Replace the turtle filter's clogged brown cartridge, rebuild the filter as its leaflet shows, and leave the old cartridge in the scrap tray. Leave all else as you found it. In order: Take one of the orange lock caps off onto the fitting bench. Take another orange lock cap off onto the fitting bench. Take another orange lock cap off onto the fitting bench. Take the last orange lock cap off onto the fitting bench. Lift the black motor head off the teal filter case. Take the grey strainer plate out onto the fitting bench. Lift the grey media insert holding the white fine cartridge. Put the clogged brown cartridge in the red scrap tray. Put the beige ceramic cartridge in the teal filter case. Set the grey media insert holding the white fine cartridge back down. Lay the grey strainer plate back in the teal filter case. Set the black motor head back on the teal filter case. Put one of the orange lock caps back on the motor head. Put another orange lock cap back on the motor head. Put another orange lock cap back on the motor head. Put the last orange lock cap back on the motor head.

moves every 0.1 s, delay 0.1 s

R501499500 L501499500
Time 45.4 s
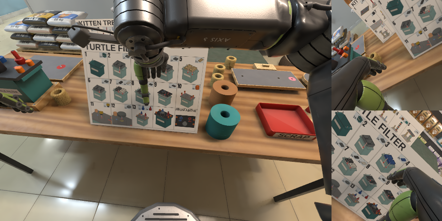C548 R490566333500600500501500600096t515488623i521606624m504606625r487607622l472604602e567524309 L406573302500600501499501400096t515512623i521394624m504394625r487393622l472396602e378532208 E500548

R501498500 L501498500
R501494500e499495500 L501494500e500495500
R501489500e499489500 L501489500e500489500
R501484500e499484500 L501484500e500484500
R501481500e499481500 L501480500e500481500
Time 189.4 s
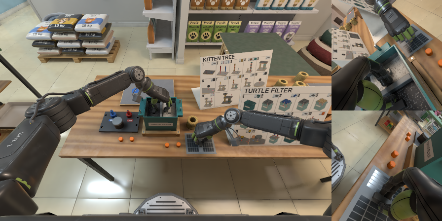C552 R546668330500600500400500500011t515533625i524559626m507559626r490540564l479539558e613581286 L495640361498600502400498500024t515473624i524434625m507434625r490460562l479460557e424582307 E500552

Rr500500497l500500498 Ll500500501
R499498499 L500498499t500506500i500493500m500491501r500500501l500500501
R499493499e500494503 L500492499t500518500i500482500m500477500
R500487499i500497499r500501498l500501498 L500482499t500521500i500480500m500470499
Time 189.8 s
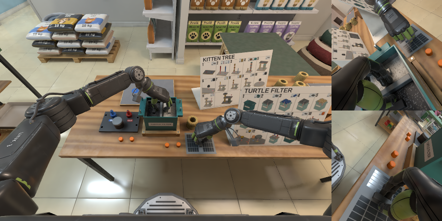C552 R546667330500600500400500500011t515533625i523559626m507559626r490540561l479539555e613580286 L495640361498600502400498500029t515475624i524431625m506431625r490460566l479461559e424581307 E500552

R500480500 L500467499m500473498
R500475499 L499455498i500492500m500479498
R500467499 L494448498i500498500m501500500
R499462499 L489449498500499500500m500510502e489475503
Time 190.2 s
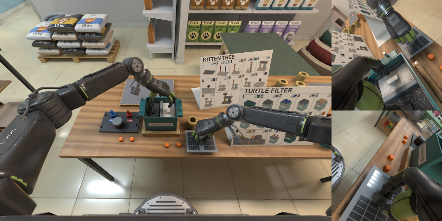C552 R546659330500600500400500500011t515533625i524559626m507559626r490541559l478540554e616574285 L495625361498600502400498500072t515494624i524413625m506400623r490460566l479461560e420574308 E500552

R499458499 L484464497500493500500m500511502e483479499
R499456499 L482481497500487500500t500499500m500507501e479490493
R499455499 L481494497500483500500e478498490
R499457499 L481499497500482499500e477500488
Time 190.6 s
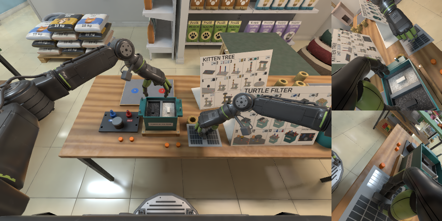C552 R546641330500600500400500500011t515533625i524559626m507559626r490541559l478540554e620566283 L489612360498600502401498487067t515494624i524413625m506412625r490460566l479461560e411568306 E500552

R499461499 L480503496500481499500e476498487
R498466500 L478505496500481499500e478499487
R495472501 L477507496500481500500
R492479504 L476510496500481500500
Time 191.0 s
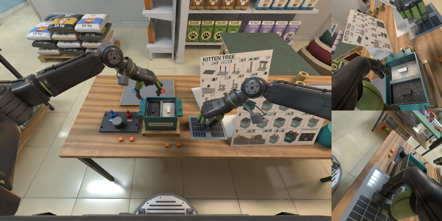C552 R546626330500600500400500500011t515533625i524559626m507559626r490541559l478540554e621561282 L481613359499600501407499463066t515494624i524413625m506412625r490460566l479461560e403568301 E500552

R487484507 L476511497500481499500
R482489509e488495516 L475511496500481499500
R477494513e483497521 L475510496500481500500
R472499516e478499525 L475510496500481500500
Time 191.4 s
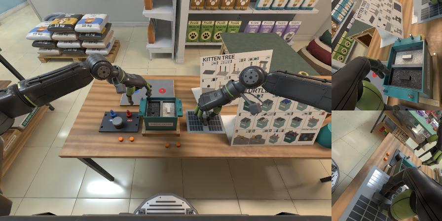C552 R540620334500600500400500500011t515533625i524559626m507559626r490541559l478540554e617559288 L470619358499600501423500436066t515494624i524413625m506412625r490460566l479461560e393569292 E500552

R468501518 L475511496500481500500
R464500520 L475510497500481500500
R463500521 L476510496500481500500
R462500522 L476510496500481500500
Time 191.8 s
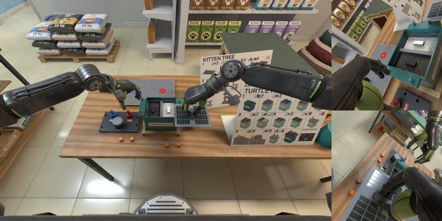C552 R528620341500600499400500500011t515533625i524559626m507559626r490541559l478540554e608559297 L460623357499600500442500419066t515494624i524413625m506412625r490460566l479461560e389570287 E500552

R463500522501501500500e463501524 L477510496501481500500
R463501521e463500521 L477510497501481500500
R465500520 L479511496500481500500
R468500518 L481512497500481500500
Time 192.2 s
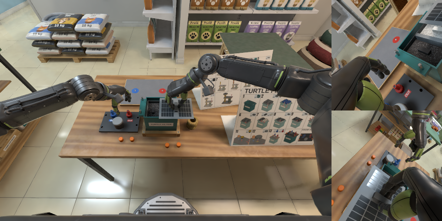C552 R510621352500600500400500501011t515533625i524559626m507559626r490541559l478540554e589560309 L449628355499600501470500405066t515494624i524413625m506412625r490460566l479461560e384572281 E500552

R474499515 L484512497500481500500
R479500512 L485515497500482500500e500505497
R485500509 L485523497500487500500
R490499506 L484532497500493500500
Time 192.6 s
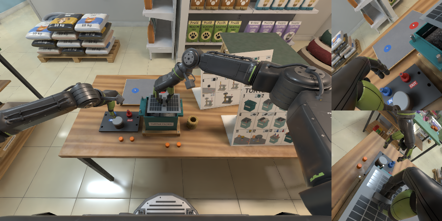C552 R500621358500600500400500501011t515533625i524559626m507559626r490541559l478540554e579561312 L443634354500600500494500400066t515494624i524413625m506412625r490460566l479461560e384574279 E500552

R495499502 L489530497
L496522498
L500511499
L501503499
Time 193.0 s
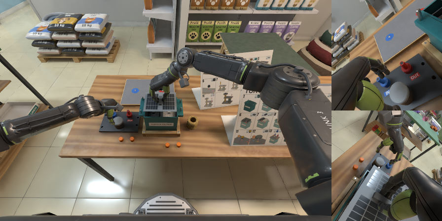C552 R496621360500600500400500501011t515533625i524559626m507559626r490541559l478540554e576562313 L438646354500600500500500400066t515494624i524413625m506412625r490460566l479461560e384579277 E500552

hold
hold
R501499499t500506498i500498499m499497499r500501500 L501499499
hold
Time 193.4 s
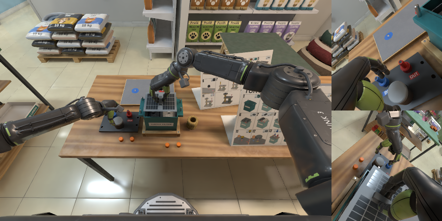C552 R497621360500600500400500501011t515533625i524559626m507559626r490541559l478540554e576562313 L438647354500600500500500400066t515494624i524413625m506412625r490460566l479461560e384579277 E500552

R502499499 L502499499
R503499499 L503499499
R503499499
L502498499
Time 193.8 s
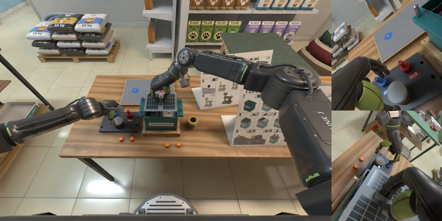C552 R497621360500600500400500501011t515533624i524559625m506559626r490542559l478540554e576562313 L438647354500600500500500400066t515494624i524413625m506412625r490460566l479461560e384580277 E500552

hold
hold
R501505499 L500506500
R501511499501500500500 L500513500500501500500
R501515499 L500519499
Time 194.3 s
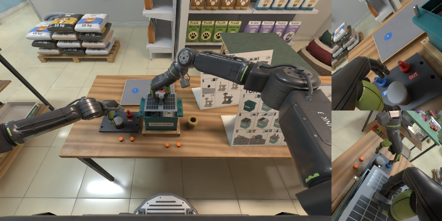C552 R497623360500600500400500501011t515533624i524559625m506559626r490542559l478540554e576564313 L438649354500600500500500400066t515494624i524413625m506412625r490460566l479461560e385581277 E500552

R500515498501499500500 L501520499
R500512498 L501519499
R501508498 L501517499
R501507499 L500513499e504504503
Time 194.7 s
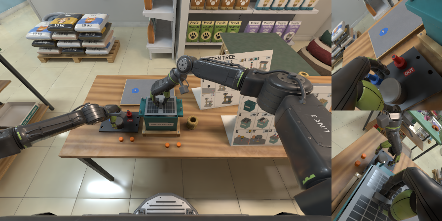C552 R497629360500600501400500500011t515533624i524559625m506559626r490542559l478540554e575566313 L438657354500600500499500400066t515494624i524413625m506412625r490460566l479461560e387584277 E500552

R501508499 L501509499
R501508499 L501503500
R501509499e496504500
R501509499e497504499
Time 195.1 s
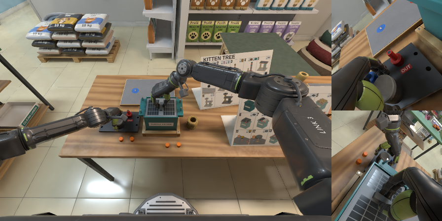C552 R497633360500600501400500500011t515533624i524559625m506559626r490542559l478540554e574569312 L438662354500600500499500400066t515494624i524413625m506412625r490460566l479461560e388585278 E500552

R501508498e496506500
R501504498e497504500
R501501499e499501499
Re498501500 L501499499
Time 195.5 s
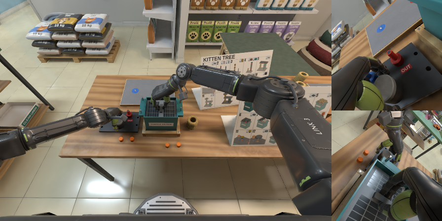C552 R497636360500600501400500500011t515533624i524559625m506559626r490542559l478540554e574570313 L438662354500600500499500400066t515494624i524413625m506412625r490460566l479461560e388585278 E500552

hold
Rt500505499m500498499 Lt500495500i500505500m500505500
R501499499t500502500i500499500m500499500
R501497499t500499500i500501500m500501500 Li500505500m500505500
R501497499t500497500i500503500m500503500 Lt500496500i500505500m500505500
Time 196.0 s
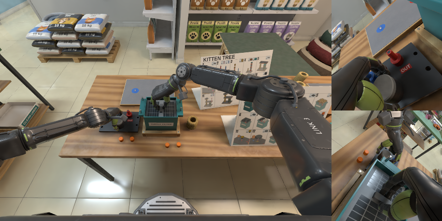C552 R497636360500600501400500500012t515532625i524559625m506559626r490542559l478540554e573570313 L438662354500600500499500400057t515489624i524417625m506417625r490460566l479461560e388585278 E500552

Rt500495500i500506500m500505500 Lt500496500i500505500m500505500
Rt500493500i500507500m500508500r500499503l500500502 Lt500496500i500505500m500505500
Rt500496500r500499505 Lt500501500i500505500m500505500
Li500505500m500505500
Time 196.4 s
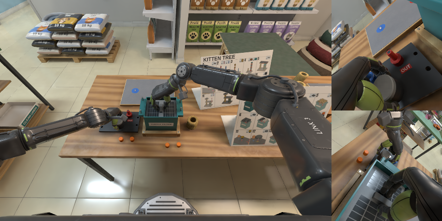C552 R497636360500600501400500500025t515526625i524566625m506567626r490541562l478540555e574570313 L438662354500600500499500400049t515487624i524423625m506423625r490460566l479461560e388585278 E500552

R501498499i499501500r500499503l500500502 Li500505500m500505500
Rr500500502 Li500502500m500501500
Rl500500502 Lt500491499i499503499m500503499l500500499
Rl500500502 Lt501483498i499507499m500507498r500500497l500500497
Rr500500501 Lt501477496i499510498m500510497l501500497
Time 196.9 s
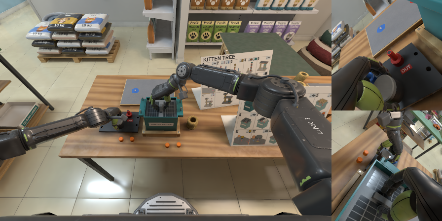C552 R497635360500600501400500500026t515526625i523567625m506568626r490541565l478540557e574569312 L438662354500600500499500400047t515488624i524426625m506426625r490460566l479461559e388585278 E500552

Rl501499502 Lr500500497
R501499498 Lt501478496i499513497m500512496r500500497l501499498
Ll500500498
L501498498r500500497l500500498
L501498498i498512498r500500497l500500498
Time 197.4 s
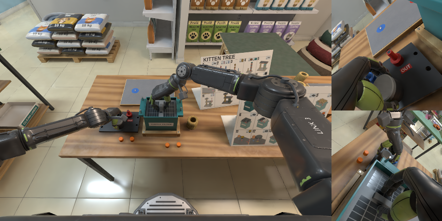C552 R497635360500600501400500500026t515526625i523567625m506568626r490541566l479539560e574569312 L438662354500600500499500400043t515485624i524427625m506426625r491460561l479460555e388585278 E500552

hold
R501495499501500501500t500496500i500505500m500504499 L501495499r500499498l500499498
R501489499 L500489499
R501477498 L501478499
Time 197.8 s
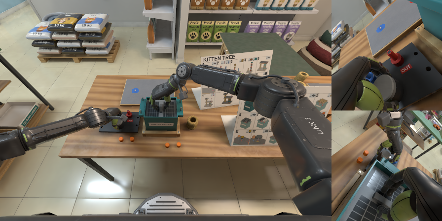C552 R497635360500600502400500500028t515526625i523568625m506568626r490541566l479539560e574569312 L438662353500600500499500400043t515485624i524427625m506427625r491460558l479460553e388585277 E500552

R501463498 L501466500m499512497r499499499l500499499
R505461494500504500500e512476500 L501454500
R510473487500510500500e519477498 L501447500
R514487480499515500500 L501444499r500499499l500499499
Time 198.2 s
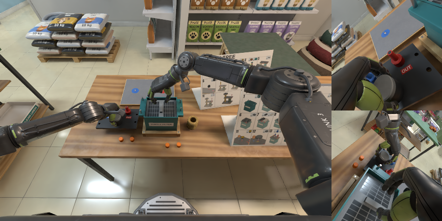C552 R498621359500600502400500505035t515522625i523572625m506572625r490541566l479539560e581559312 L438647353500600500499500400043t515485624i524427626m506427626r490459557l478459552e384578276 E500552

R515495477499517500500 L501444499
R516499476500518500500 L502445499e495478502
R516500476500519500500 L503445499e497478504
R516499476499519500500 L513453499
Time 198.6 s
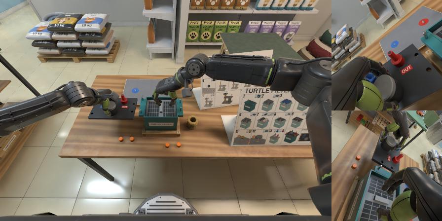C552 R503619351500600502403500526035t515522625i523572625m506572625r490541566l479539560e590553309 L438627353500600500499500400043t515485624i524427626m505427626r490458556l478458551e381571276 E500552

R515499476499519500500 L530467499
R515499476499519500500 L545482499
R516500476499519501500 L552492500
R517500476499519500500e516501490 L553497500501499500500
